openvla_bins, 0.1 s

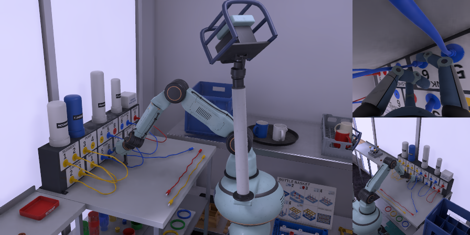R -342 202 2003, -53 36 77, -79 -55 -28, 36, tips 0 28 103, 22 7 143, -25 8 145. Base. Camera 889, 2 -94 -33

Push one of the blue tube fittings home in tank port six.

128 128 128 128 128 128 63 128 128 128 128 129 129 129 129 128 128 128 128
